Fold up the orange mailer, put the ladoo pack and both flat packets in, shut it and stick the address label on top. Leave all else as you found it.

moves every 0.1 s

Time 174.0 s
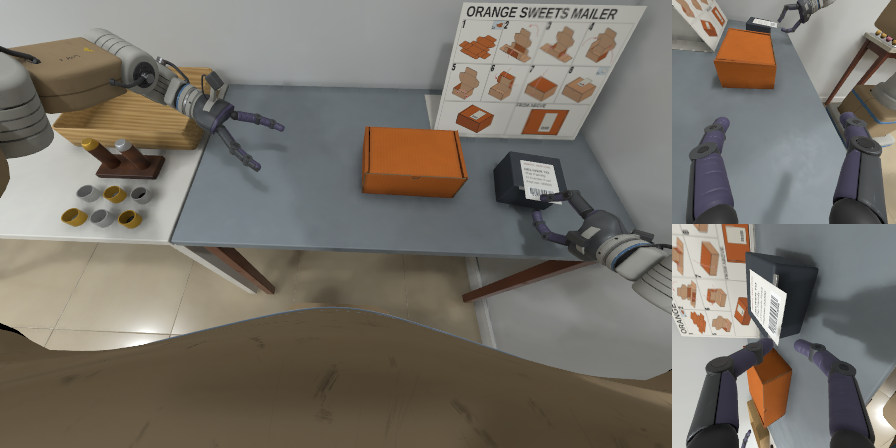C564 R610615314493554584501584445024t500479646i500519647e642540223 L460601346586544475482480404126t500574646i500426647e404544303 E503563

R509505484
hold
hold
R498498499
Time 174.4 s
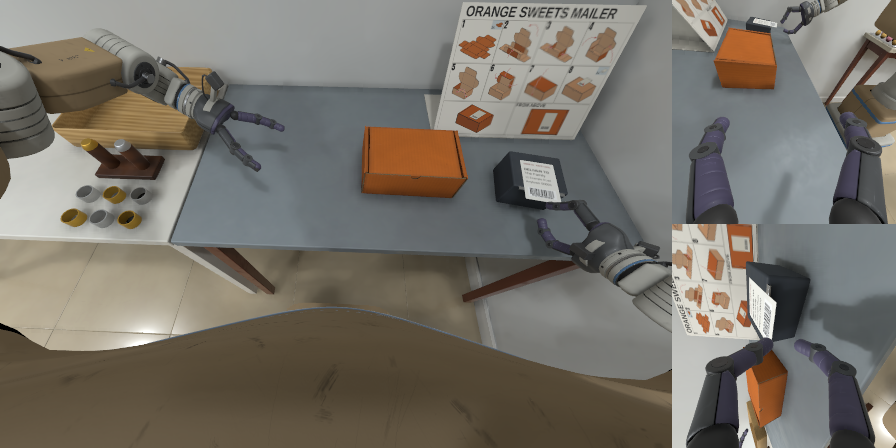C564 R613617310495550586503586450024t500479646i500520647e642540223 L460602346586544475482480404126t500574646i500426647e404544302 E503563

hold
R500498503501499500500
R503497513501498500500
R504496520501498500500
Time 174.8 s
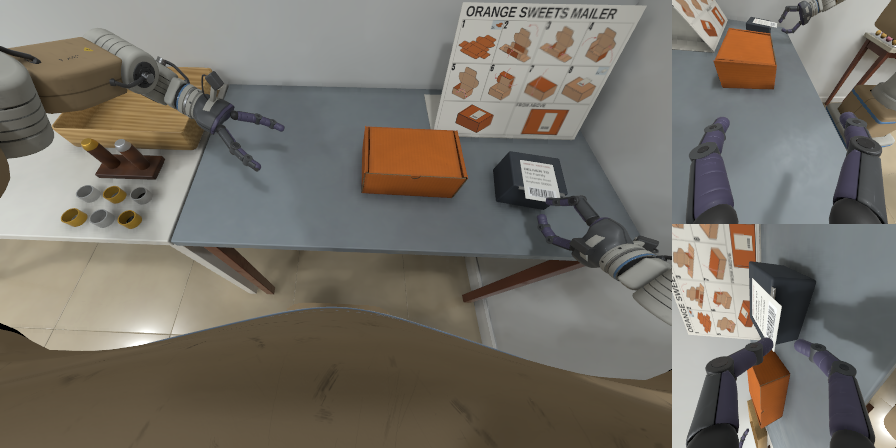C564 R614617314493550587503587451024t500479646i500520647e642540224 L460601346586544475482480404126t500574646i500426647e404544303 E503563

R504497520
R503498516
R502498513
R501498509
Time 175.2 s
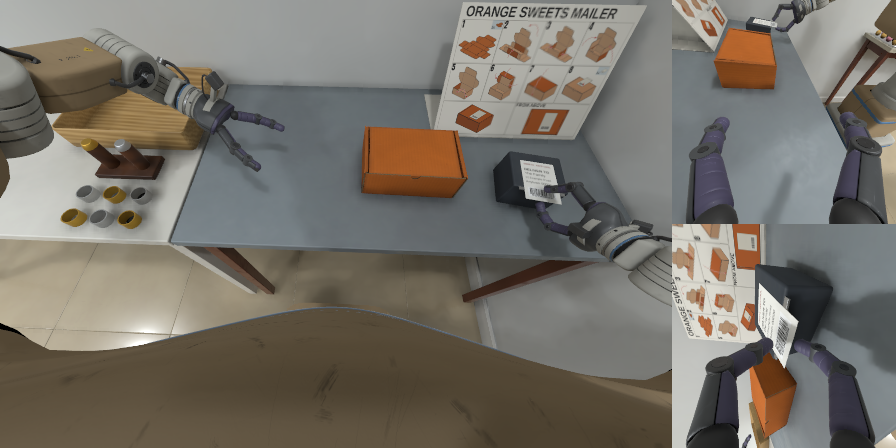C564 R615616321493549587504587451024t500479646i500520647e642541228 L460602346586544475482480404126t500574646i500426647e404544302 E503563

R501498504
hold
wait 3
R498498499
R496498499
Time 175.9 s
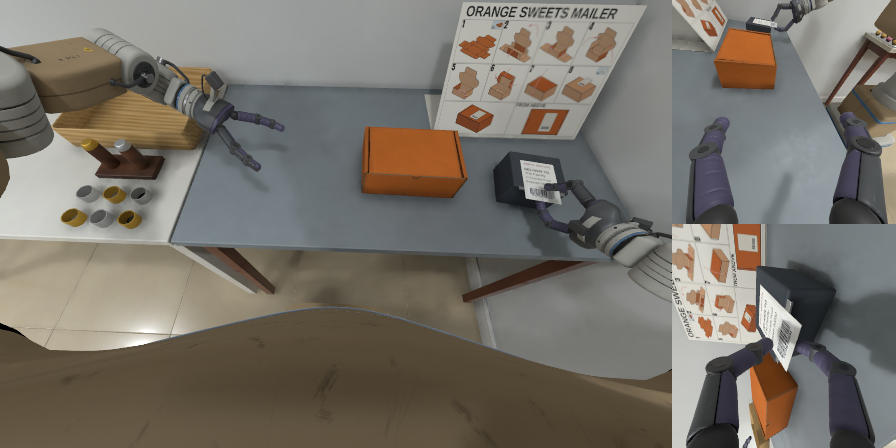C564 R616616322493549587504587451024t500479646i500520647e642541228 L460601346586544475482480404126t500574646i500426647e404544302 E503563

hold
R498499499
hold
hold
Rt500504500i500496500
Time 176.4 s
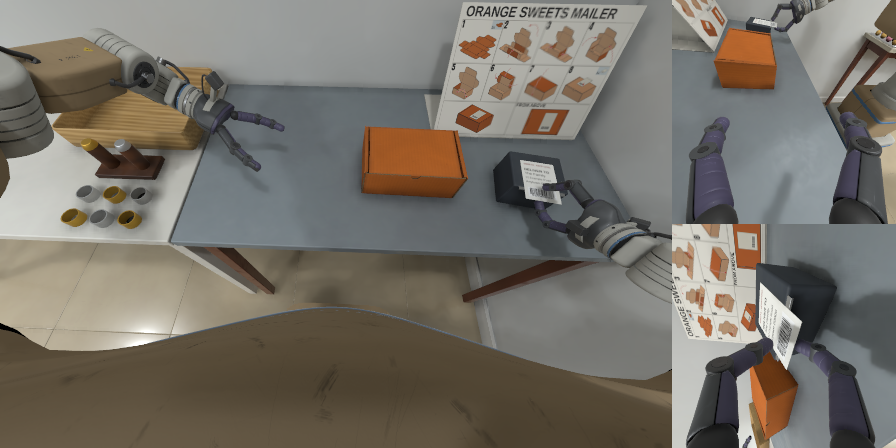C564 R615616322493549587504587451024t500479646i500520647e642541229 L460602346586544475482480404126t500574646i500426647e404544302 E503563

Rt500505500i500495500
Rt500505500i500494500
R499498499t500505500i500494500
Rt500505500i500494500
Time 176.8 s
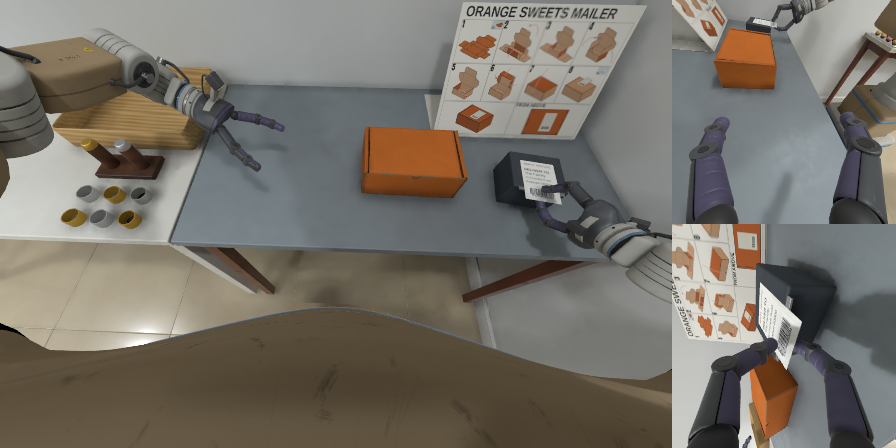C564 R615616322493549587504587451012t500485646i500514647e642541229 L460602346586544475482480404126t500574646i500426647e404544302 E503563

Rt500505500i500494500
Rt500505500i500494500
Rt500505500i500494500
R499498499t500505500
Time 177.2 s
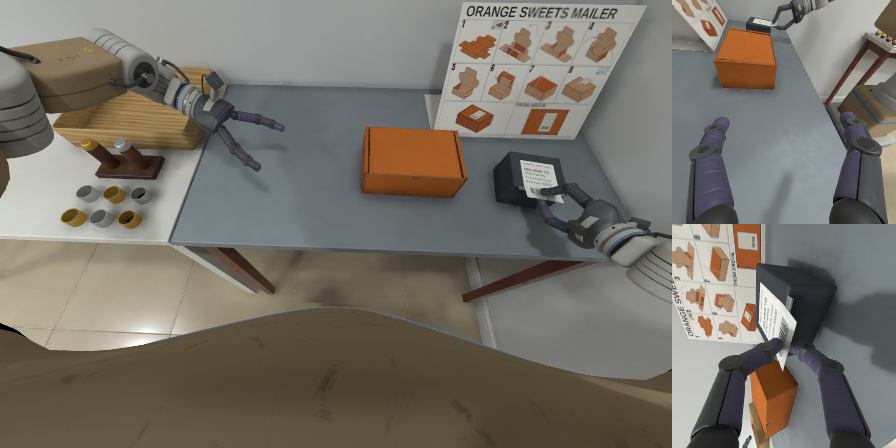C564 R615616322493549587504587451000t500491646i500508647e642541229 L460602346586544475482480404126t500574646i500426647e404544302 E503563

R499494500t500503498i500494497
R500488501t500508496i500487493
R500483502t500512493i500480489
R500479503i500482491
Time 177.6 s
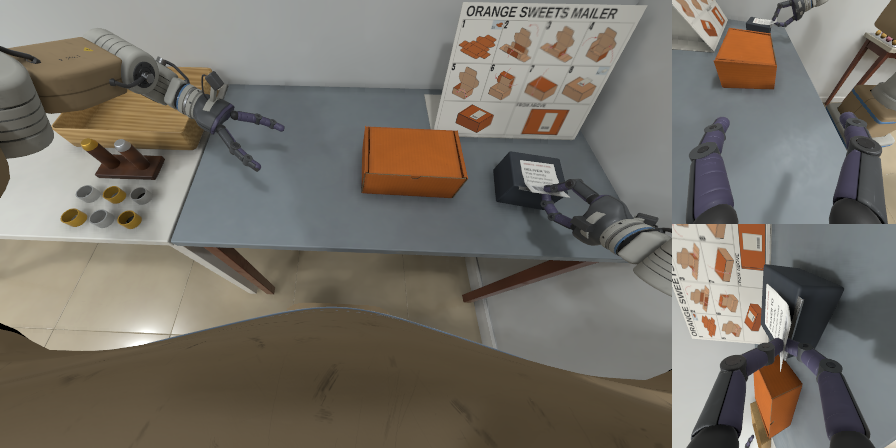C564 R615612323493549587504587451000t500493645i500505646e642540226 L460602346586544475482480404126t500574646i500426647e404544302 E503563

R501475505t500512494
R500470506
R500466507
R501462508
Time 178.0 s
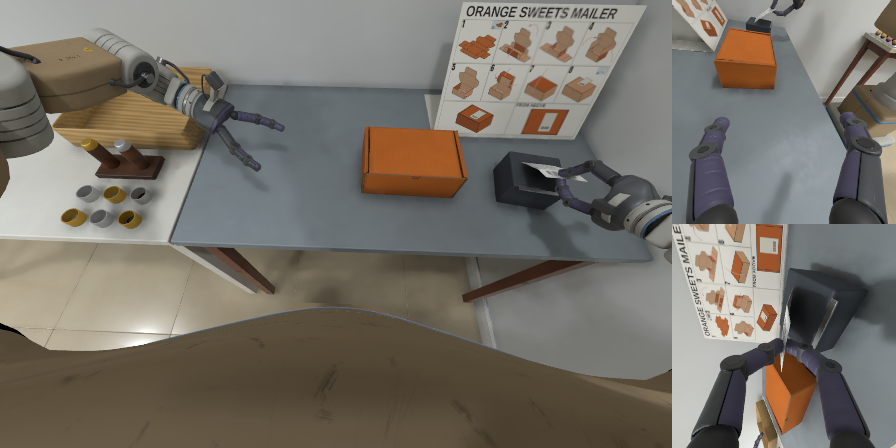C564 R616603325493549587504587451000t500493645i500505646e642538220 L460601346586544475482480404126t500574646i500426647e404544302 E503563

R501472505
hold
R499497499500499500500
hold
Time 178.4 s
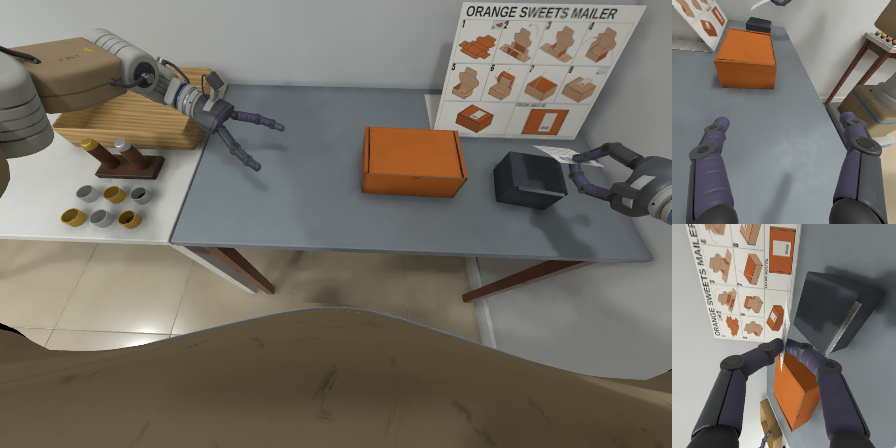C564 R616594327493549587504587451000t500493645i500505646e641537217 L460602346586544475482480404126t500574646i500426647e404544302 E503563

hold
R478489517497499500500
R458480534493498501500
R445478539492497501500
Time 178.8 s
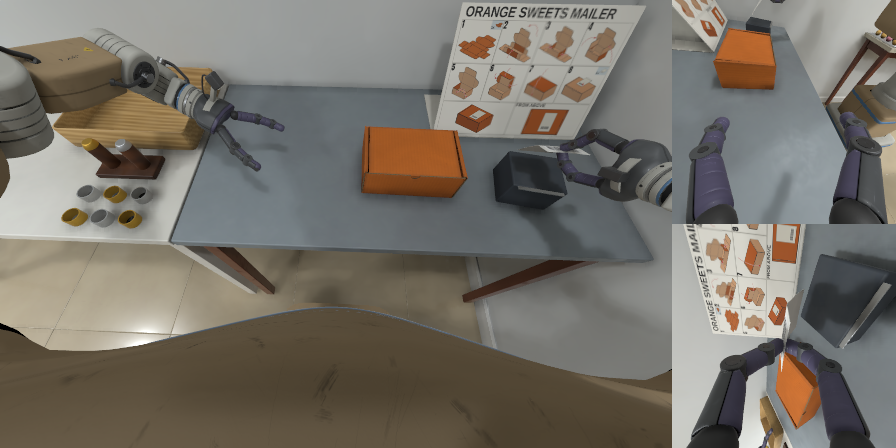C564 R607591334490553584504585447000t500493645i500505646e642537228 L460601346586544475482480404126t500574646i500426647e404544303 E503563

R442482533492497501500
R438487525491497501500
R435492520491497501500
R433499516491497501500e465485575
